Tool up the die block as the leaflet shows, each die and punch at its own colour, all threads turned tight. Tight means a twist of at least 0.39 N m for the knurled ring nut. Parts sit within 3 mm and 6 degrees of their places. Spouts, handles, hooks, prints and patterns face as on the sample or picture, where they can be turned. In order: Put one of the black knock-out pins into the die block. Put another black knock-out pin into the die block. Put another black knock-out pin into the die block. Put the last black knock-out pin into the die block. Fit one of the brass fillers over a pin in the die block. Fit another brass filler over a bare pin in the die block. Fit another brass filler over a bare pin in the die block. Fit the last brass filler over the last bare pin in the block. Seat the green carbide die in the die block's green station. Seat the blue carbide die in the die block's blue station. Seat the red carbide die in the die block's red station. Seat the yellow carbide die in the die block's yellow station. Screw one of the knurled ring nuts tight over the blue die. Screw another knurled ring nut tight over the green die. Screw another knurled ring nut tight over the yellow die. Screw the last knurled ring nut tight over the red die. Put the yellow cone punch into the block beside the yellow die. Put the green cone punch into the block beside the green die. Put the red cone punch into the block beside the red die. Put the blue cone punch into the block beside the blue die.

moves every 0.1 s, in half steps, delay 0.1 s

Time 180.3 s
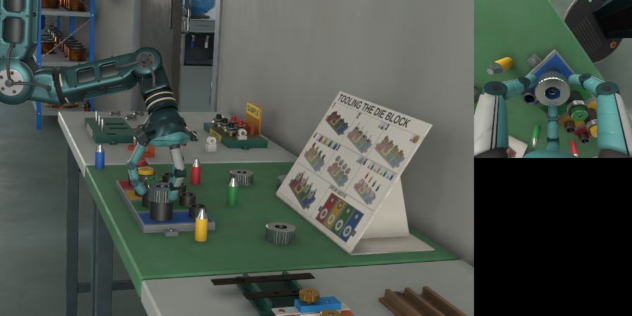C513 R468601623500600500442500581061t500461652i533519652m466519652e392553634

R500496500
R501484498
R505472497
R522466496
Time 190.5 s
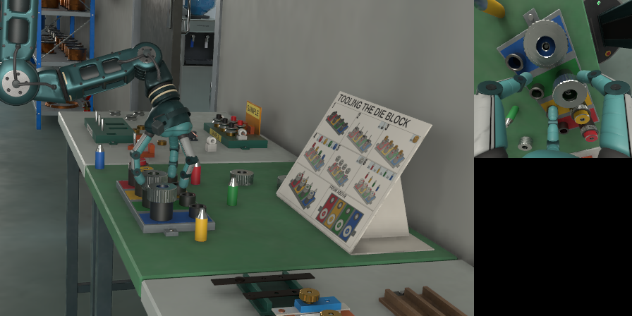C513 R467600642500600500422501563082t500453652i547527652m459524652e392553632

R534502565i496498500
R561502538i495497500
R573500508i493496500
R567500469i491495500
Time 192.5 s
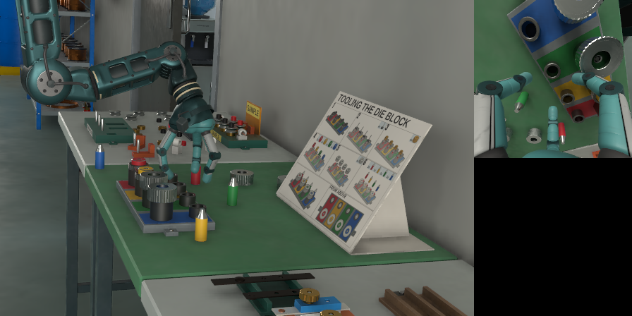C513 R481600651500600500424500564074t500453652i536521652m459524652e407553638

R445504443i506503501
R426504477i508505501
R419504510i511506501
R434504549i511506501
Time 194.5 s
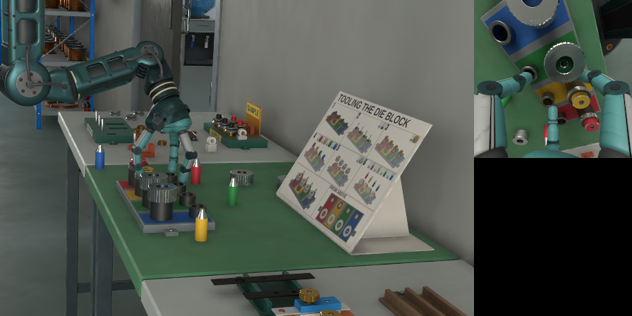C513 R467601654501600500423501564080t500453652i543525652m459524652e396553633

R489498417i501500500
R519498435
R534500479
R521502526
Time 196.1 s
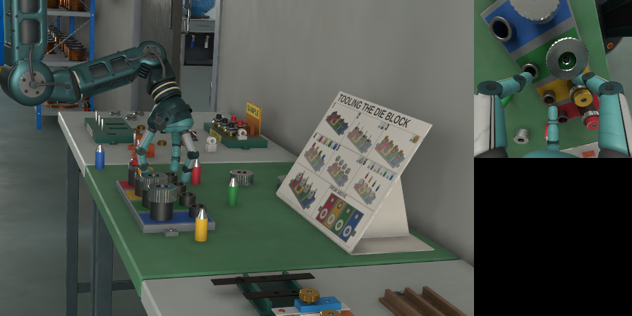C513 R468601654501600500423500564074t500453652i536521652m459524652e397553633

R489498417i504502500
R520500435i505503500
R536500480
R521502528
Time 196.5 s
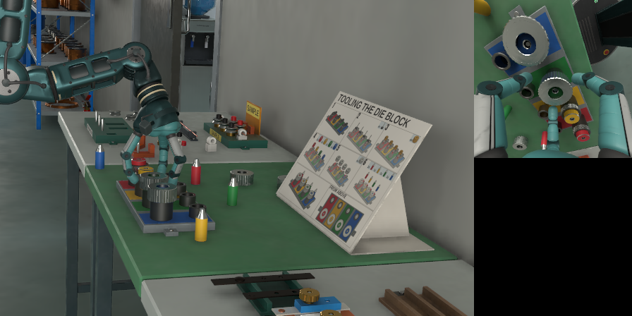C513 R464600641501600500423500564076t500453652i539522652m459524652e389553631

R500500554
R508500568i496498500
R522500564i493496500
R497500537i491495500
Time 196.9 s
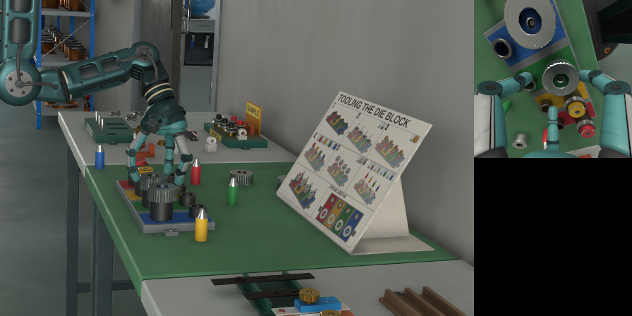C513 R466601649500600499423500563083t500453652i548528652m459524652e394553632

R463500499i489494500
R462500448i495497500
R489498417i501500500
R519498435
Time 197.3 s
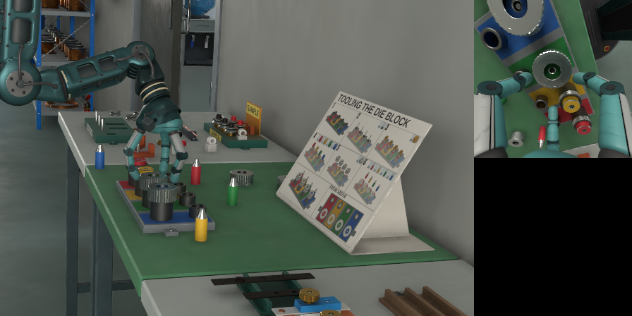C513 R463601650500600500423501563076t500453652i539522652m459524652e391553630

R536500478
R523502526
R501502557
R507500569
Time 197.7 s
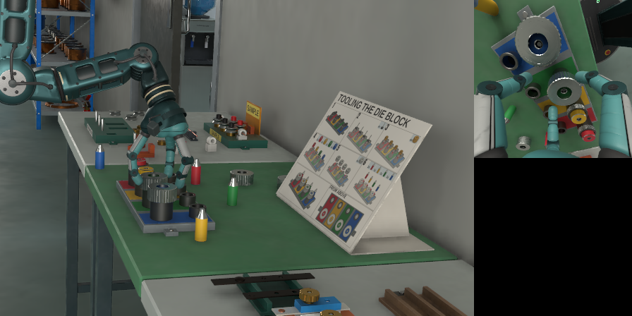C513 R467601642500600500423500563081t500453652i545526653m459524652e391553632

R522498564i492496500
R495498536i490494499
R460500500i488493499
R456504453i494497499
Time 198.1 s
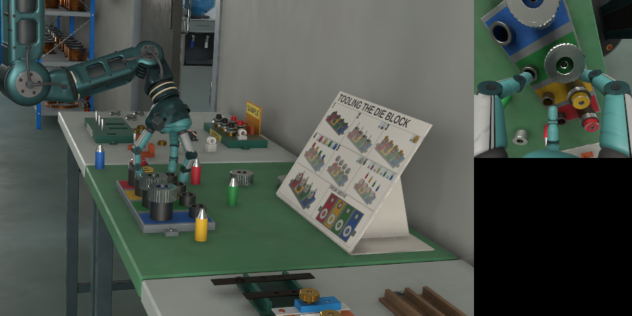C513 R467600654501600500423501563080t500453652i544525652m459524652e396553633

R479504426500496500500i500500501
R493502441500470500500i503501500
R499502477500442500500i502501500
R503500499500428500500
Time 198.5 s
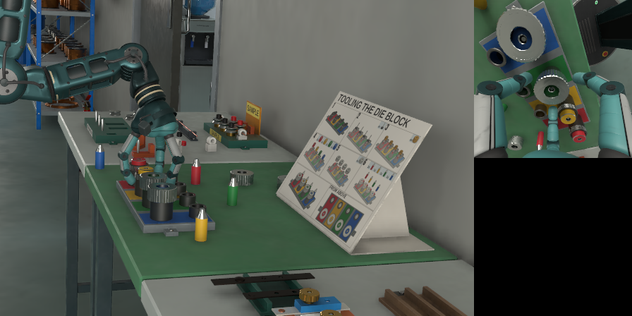C513 R461601643500600500418500557077t500453652i540523652m459524652e386552629

R503500503500430500500
R500500500499456497500
R499500497499482497500
hold
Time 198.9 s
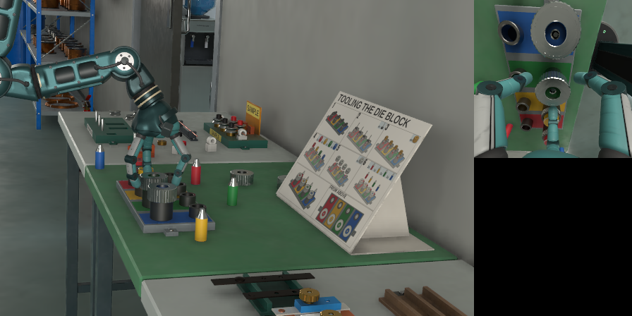C513 R462601642501600500401501516078t500453652i541523652m459524652e380551630

R500500500
Rt500502500i498499500m502499500
Rt500505500i496498500m504498500
Rm504498500
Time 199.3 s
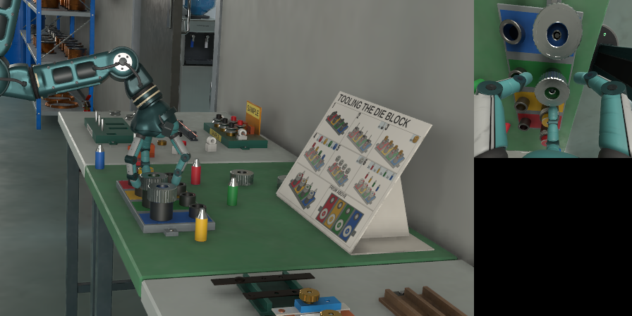C513 R462601642501600500401501514077t500453652i540523652m459524652e380551630

Rt500504500i496498500m504498500
Rt500504500i496498500m504498500
Rt500504500i496498500m504498500
Rt500504500i496498500m504498500
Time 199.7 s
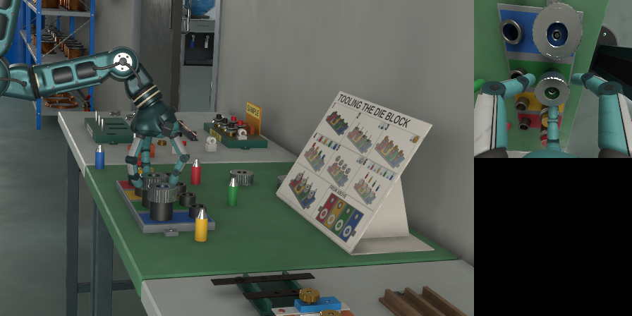C513 R461601642501600500401501514066t500459652i536521652m464521652e380551630

Rt500504500i496498500m504498500
Rt500504500i496498500m504498500
Rt500499500i496498500m504498500
Rt500499500i496498500m504498500
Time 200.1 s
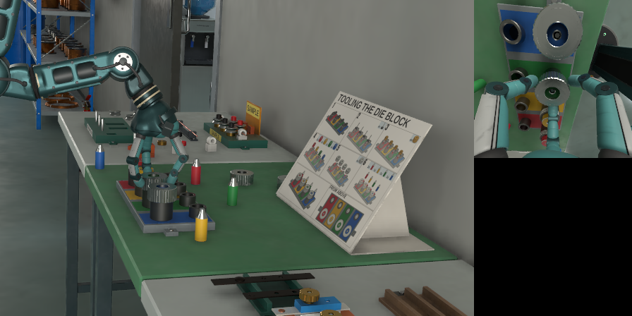C513 R462601642501600500401501514057t500463652i531518652m468518652e380551630

Rt500505499i495497499m505497499
Rt500516495i483490493m518490493
Rt500525491i472484486m529483486
R500500500500506500500t500527490i469482483m532482483
R500500500500528500500t500526490
R498498499499550502500
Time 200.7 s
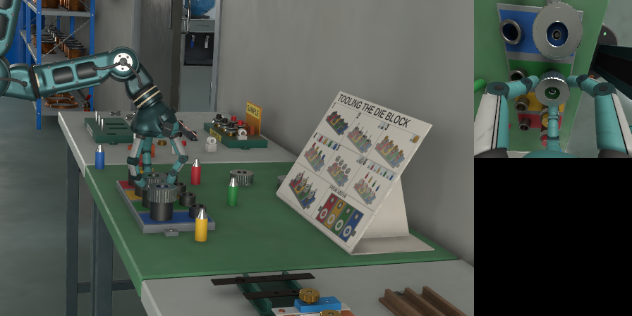C513 R462601642501600500401501516051t500465652i529517652m471517652e380551630

R498498499500556500500
R500500500500550500500i470483484
R499498497500544500500
R499498497500542500500
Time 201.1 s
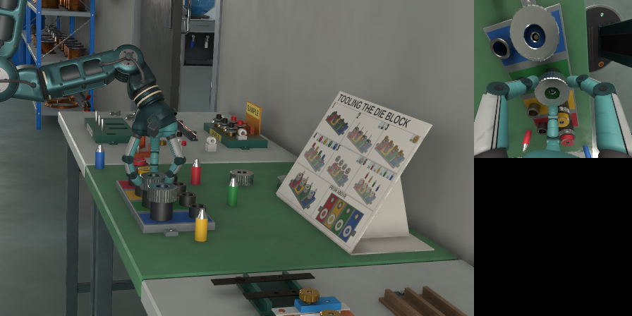C513 R462601643501600500412501548051t500465652i529517651m471517652e384552629

R499498497500534500500
R499498497499524502500
R499498497499518502500
R499498497500516500500
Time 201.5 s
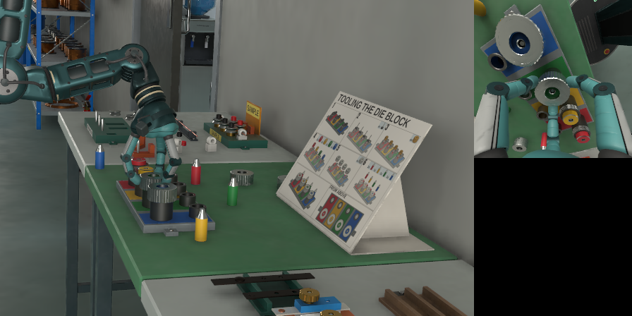C513 R462601643501600500425501566051t500465652i529517651m471517652e387552630

R498500499500496500500
hold
hold
hold
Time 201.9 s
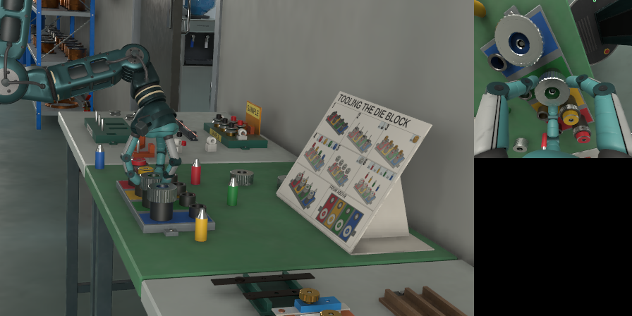C513 R462601643501600499424501566051t500465652i529517651m471517652e387552630

hold
Rt500517494i479488491m521489491
Rt500504499i495497499m505497499
R499498497t500499500i501500500m499500500
R501498498500502500500t500499500i501501500
Rt500499500i501501500m499500500
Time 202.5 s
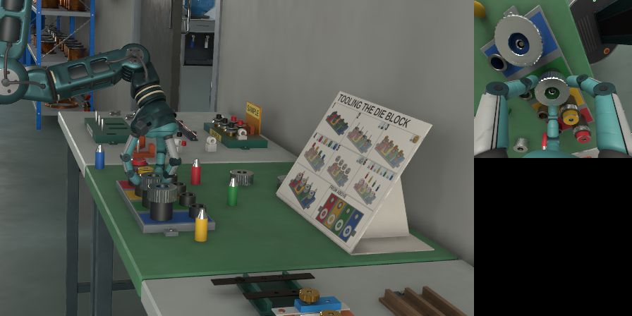C513 R461601643501600499425501566054t500463652i530517652m470518652e387552630

R500500500t500498500i502501500m499501500
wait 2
Rt500501500
hold
R500498500
R500496500i501501500m499501500
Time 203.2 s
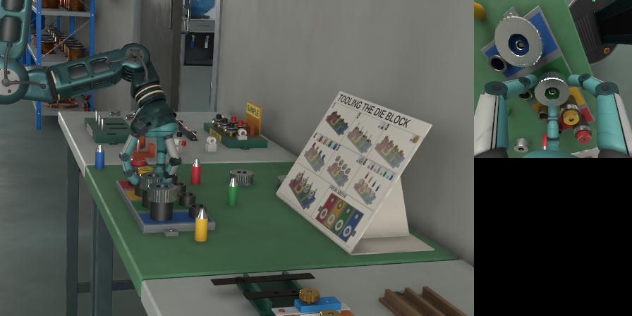C513 R461601642501600499425501567059t500462652i532519652m468519652e387552630

R500492500
R501480503
R506468508500496500500
R516466524500492500500
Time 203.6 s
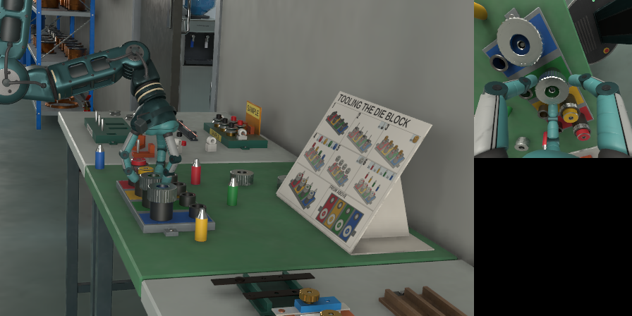C513 R462599643501600499426501567060t500462652i533519652m467519652e388553630

R530472545499486502500t500499500
R546478567499478502500m499501500
R558486583501474503500i501501500
R562496589502472501500
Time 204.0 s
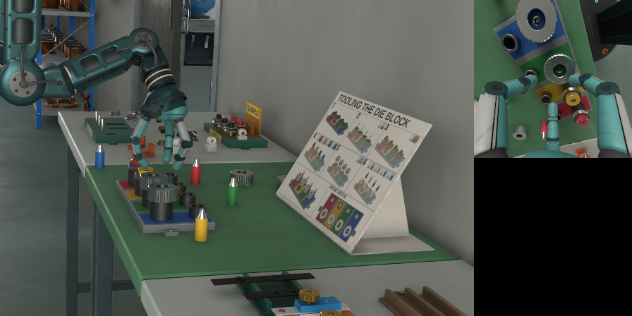C513 R467593651500600499419501559061t500461652i533519652m467519652e396553633

R562504589500472500500t500499500
R560508588500472500500
R560508588502472501500
R560508588503472499500
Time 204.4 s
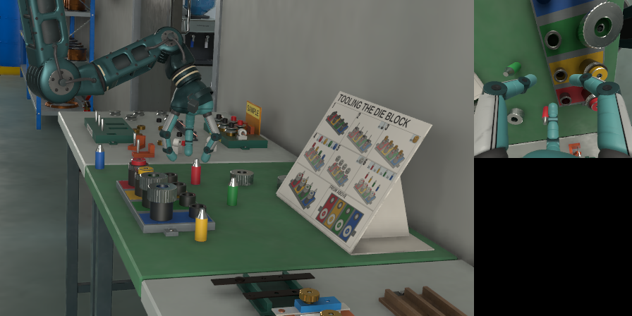C513 R480593670499600499409500541062t500460652i534520652m466520652e411552642

R560508588503472499500
R558510590503472499500
R558510590501472498500
R558510590501472498500
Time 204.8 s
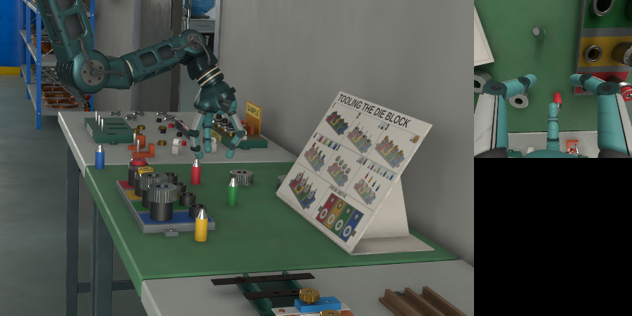C513 R493595688499600499402499522063t500460652i534520652m466520652e424548653

R558512590502472501500
R553522586502470501500
R545530575503470499500
R529534549503478499500
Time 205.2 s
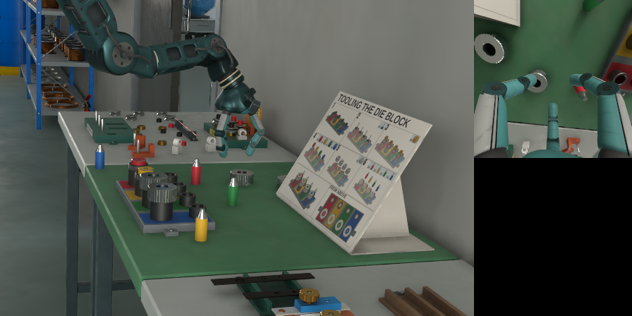C513 R504598707499600499400499501063t500460652i534520652m466520652e437538666

R515528526503486499500
R506518508
hold
R501500498501500498500
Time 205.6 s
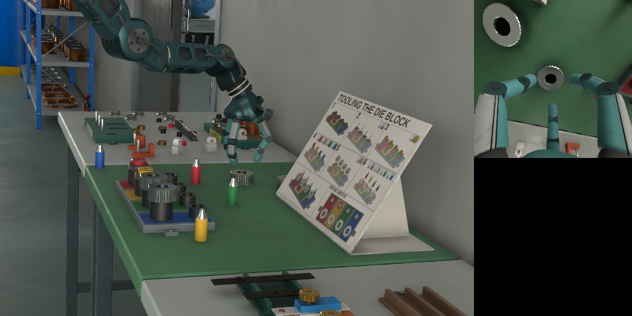C513 R509604715499600500401499489063t500460652i534520652m466520652e442533671

hold
hold
R500506500t500496500i504502500m496502500
R503516499
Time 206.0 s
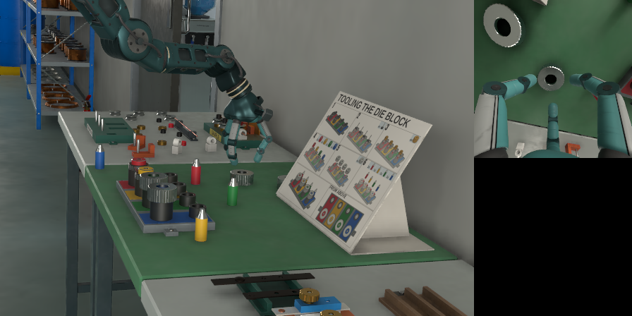C513 R509604714500600500401500489063t500460652i534520652m466520652e442533671

R506538500
R509558499
R504550499
R502530501
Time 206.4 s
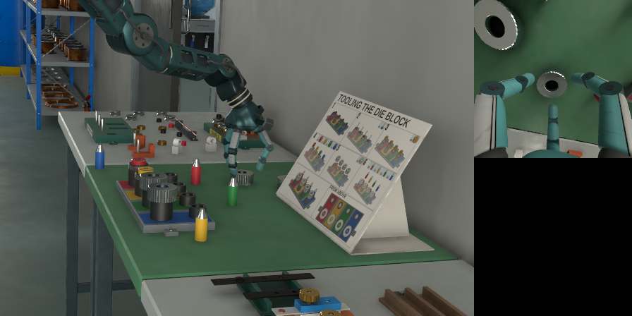C513 R510612714500600500401500489070t500457652i538522652m462522652e446529673

hold
R498502499
hold
hold
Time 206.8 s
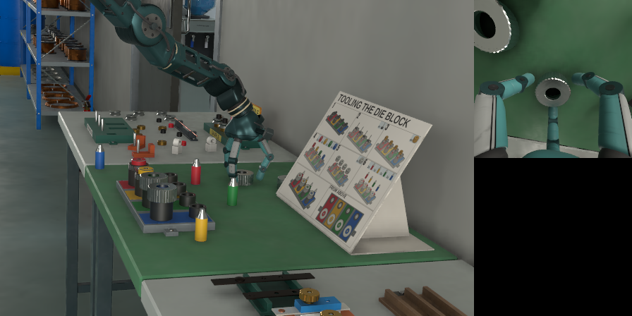C513 R510615714500600500401500489071t500456652i538522652m462522652e448525676

Rt500502500i498499500m502499500
Rt500504500i496498500m504498500
Rm504498500
Rt500504500i496498500m504498500
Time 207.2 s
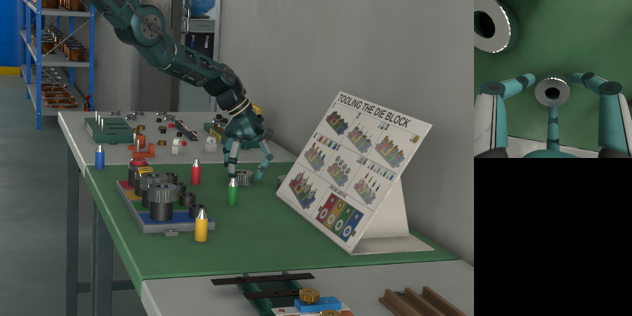C513 R510615714500600500401500489067t500458652i536521652m464521652e448526675

Rt500504500i496498500m504497500
Rt500504500i496498500m504497500
Rt500504500i496498500m504498500
Rt500499500i496498500m501500500
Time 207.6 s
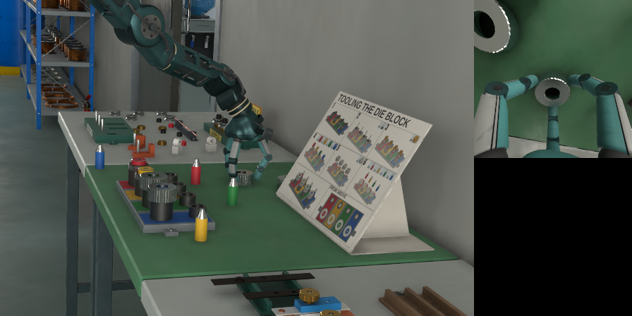C513 R510615714500600500401500489056t500463652i531518652m469518653e448526675

Rt500501500i499500500m502499499
Rt500507498i492495497m510494497
Rt500515496i484491494m518489493
Rt500518494i479488491m523487491
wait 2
R502480501
R500464500
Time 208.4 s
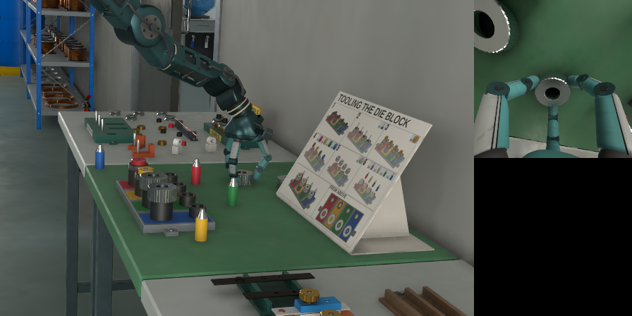C513 R510615714500600500401500489052t500465652i529517652m471517652e448526675

R500470500
R499486497
hold
hold
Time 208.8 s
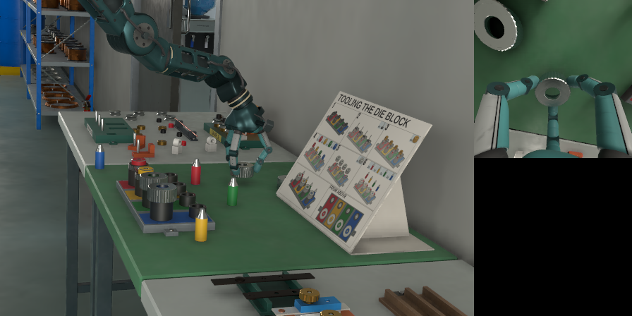C513 R510610714500600500401500489052t500465652i529517652m471517652e445530673

R501498503
R501486503e502488501
R500470500e500472500
R500456500e498460499
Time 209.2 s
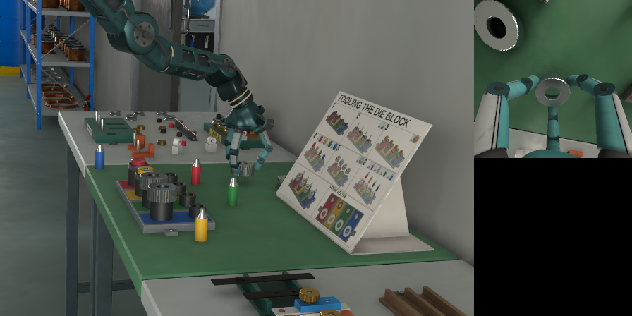C513 R510609714500600500401500489052t500465652i529517652m471517652e445529673

R499450497e497460497
R498452499e499460497
R498464499e501456503
R500482500e505470504
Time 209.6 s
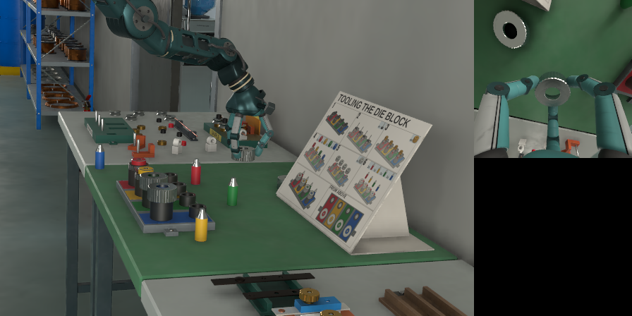C513 R510599714500600500401500489052t500465652i529517652m471517652e444521672

hold
hold
hold
hold
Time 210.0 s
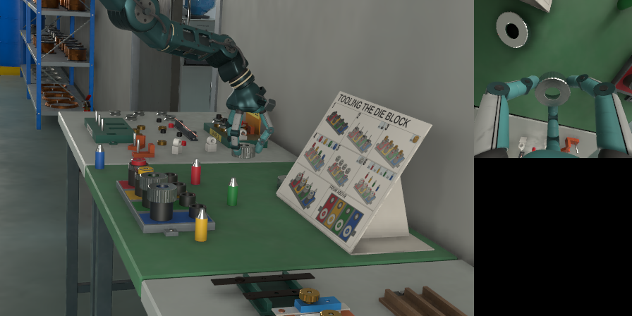C513 R510598714500600500401500489052t500465652i529517652m471517652e445517673

R484488484500508500500
R466478468498518499500
R445474447497526501500
R433476435499532502500i480487491m521487491
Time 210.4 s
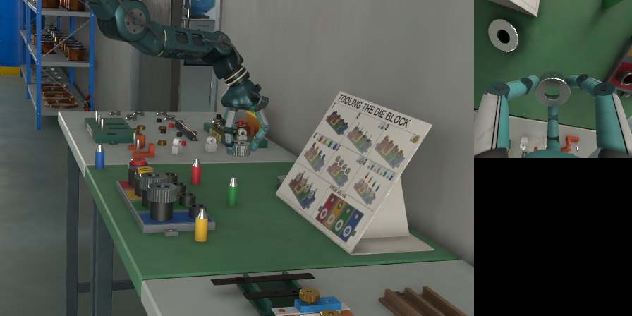C513 R506596710500600499400500497052t500465652i529517652m471517652e440523669

R422480427500532500500i480487491m521487491
R422484427500532500500i480487491m521487491
R424486428500530500500i480487492m521487491
R426488428498530499500i480487492m520487491
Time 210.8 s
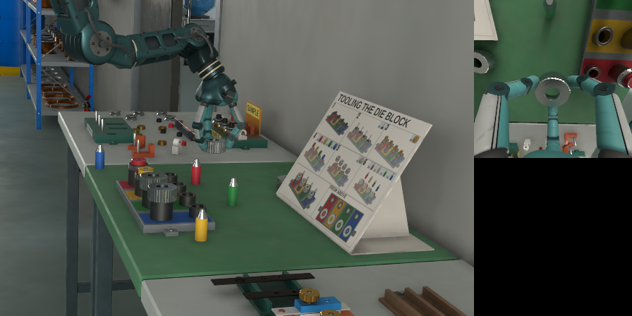C513 R490592695500600500402500521052t500465652i529517652m471517652e425534657

R424488428498530499500i480487491m520487491
R424490428500530500500i480487491m520487491
R424492428500530500500i480487491m520487491
R424494428499530502500i480487492m520487491
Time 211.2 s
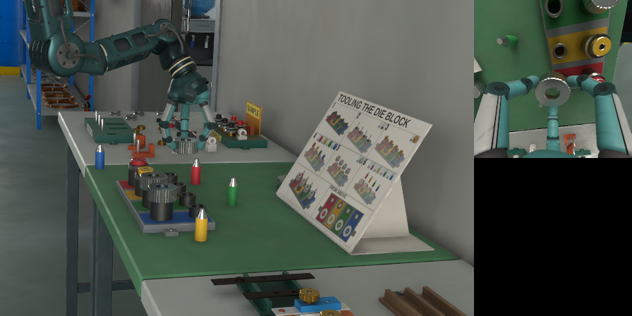C513 R474590680500600500409500541052t500465652i529517652m471517652e410540644

R422498427499528502500i480487492m520487491
R427504431500528500500i480487491m520487491
R447510450500520500500t500517494i480487491m520487491
R470512469499512502500i480487491m520487491
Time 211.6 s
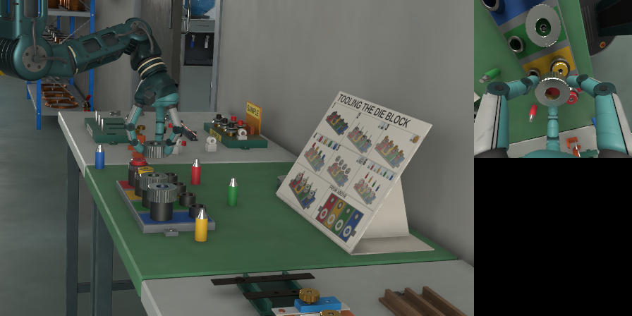C513 R458590665500600500419500559052t500465652i529517652m471517652e397541632

R487516488i480487491m520487491
R495518496i480487491m520487491
R498512499i480487491m520487491
Ri480487491m520487491
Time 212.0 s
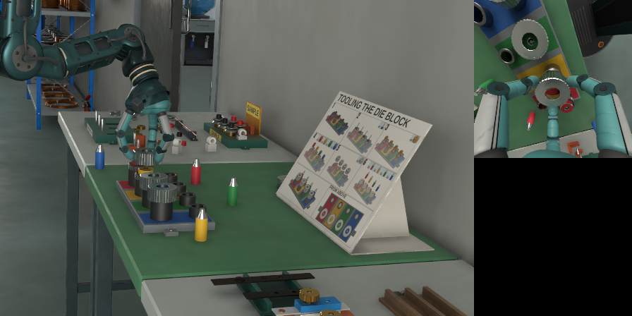C513 R455594662499600500421499561052t500465652i529517652m471517652e393541629

R500498500500502500500i481487491m520487491
Ri481486491m520487491
R500498500i481486492m520487491
Ri481486492m520487491
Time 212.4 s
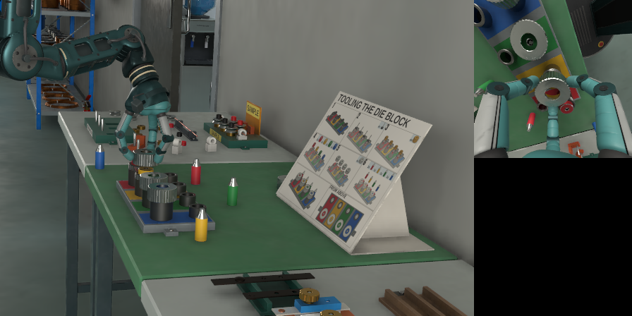C513 R455594662499600500422499562052t500465652i529517651m471517652e393541629

R500504500i481486492m520486491
R500508500i481486492m520486491
R500510500i481486491m520486491
R500510500i481486491m520486491
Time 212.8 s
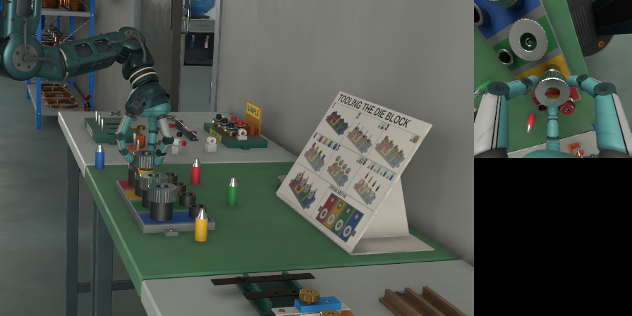C513 R455595662499600500422499562052t500465652i529517652m471517652e393541629

R500510500i481486492m520486491
R500510500i481486492m520486491
R500510500i481486491m520486491
R500510500i481486491m520486491
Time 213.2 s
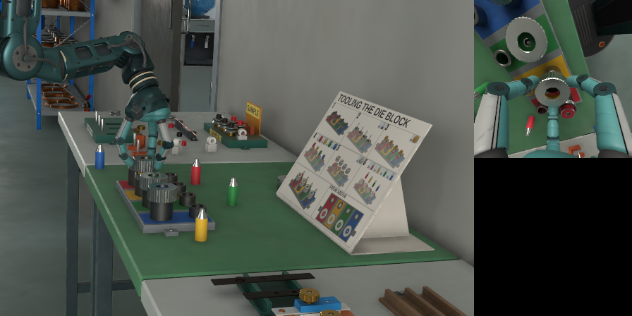C513 R455597662499600500422499562052t500465652i529517652m471517652e393541629

R500510500i481486492m520486491
R500510500i481486492m520486491
R500510500i481486491m520486491
R500510500i481486491m520486491
